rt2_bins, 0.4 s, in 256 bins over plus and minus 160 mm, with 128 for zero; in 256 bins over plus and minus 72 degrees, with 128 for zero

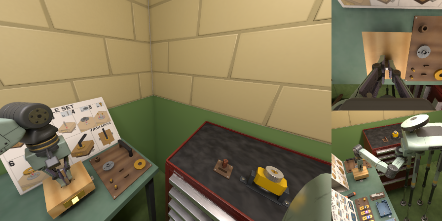R 644 97 96, 0 0 -100, 27 -96 0, 7. Base. Camera 232 -52 474, 75 -51 -42, -57 -82 0

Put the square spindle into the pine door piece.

0 128 128 128 128 128 127 212 128 128 128
